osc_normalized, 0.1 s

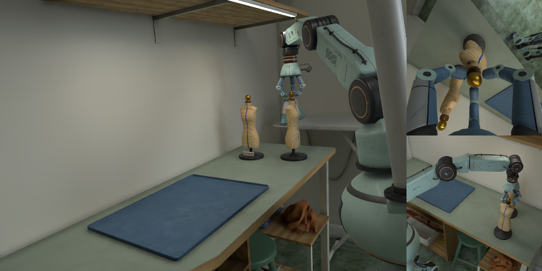R 391 -520 291, -1 0 -100, -23 97 0, 33, tips 0 -24 133, 21 12 133, -21 12 133. Base. Camera -126 884 419, 58 -79 -19, -81 -58 -9

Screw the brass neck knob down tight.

[0.000, 0.000, 0.000, 0.001, 0.000, 0.040, 0.54, 0.000, 0.000, 0.000, 0.000, 0.000, 0.000, 0.000, 0.000, 0.000, 0.000, 0.000, 0.000]
